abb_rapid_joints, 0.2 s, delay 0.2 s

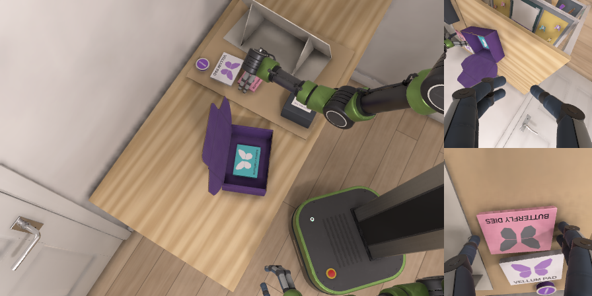R joints 54 19 64 -41 -74 -84, 341 -695 824, 10 -11 -99, 74 67 0, 126, tips 0 -73 146, 12 72 147, -12 72 147. L joints -8 0 116 2 -83 -96, 534 57 1020, 25 -71 -66, 53 67 -52, 40, tips 0 29 146, 12 -28 146, -12 -28 146. Torso joints 725. Base. Camera 657 26 2144, -8 -32 -94, -97 26 0
T_ROB_R: MoveAbsJ [54.2,19.2,63.7,-40.7,-73.8,-84.3], vmax, fine, tool0;
T_ROB_R: g_MoveTo 126.1;
T_ROB_R: Set_thumb [0.0,-73.4,145.6];
T_ROB_R: Set_index [11.5,72.5,146.6];
T_ROB_R: Set_middle [-11.5,72.0,146.5];
T_ROB_L: MoveAbsJ [-8.5,-0.1,115.6,1.7,-82.6,-95.7], vmax, fine, tool0;
T_ROB_L: g_MoveTo 39.7;
T_ROB_L: Set_thumb [0.0,29.0,145.5];
T_ROB_L: Set_index [11.5,-27.8,146.5];
T_ROB_L: Set_middle [-11.5,-27.7,146.4];
Set_torso [725.1];
Set_base [0.0,0.0,0.0];

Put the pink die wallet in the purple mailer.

T_ROB_R: MoveAbsJ [54.2,19.3,63.3,-40.8,-73.6,-84.2], vmax, fine, tool0;
T_ROB_R: g_MoveTo 104.9;
T_ROB_R: Set_thumb [0.0,-61.5,145.3];
T_ROB_R: Set_index [11.5,59.7,146.3];
T_ROB_R: Set_middle [-11.5,59.1,146.7];
T_ROB_L: MoveAbsJ [-8.5,-0.1,115.5,1.6,-82.6,-95.7], vmax, fine, tool0;
T_ROB_L: g_MoveTo 40.3;
T_ROB_L: Set_thumb [0.0,29.5,145.3];
T_ROB_L: Set_index [11.5,-27.2,146.4];
T_ROB_L: Set_middle [-11.5,-27.9,146.4];
Set_base [0.0,0.1,0.0];
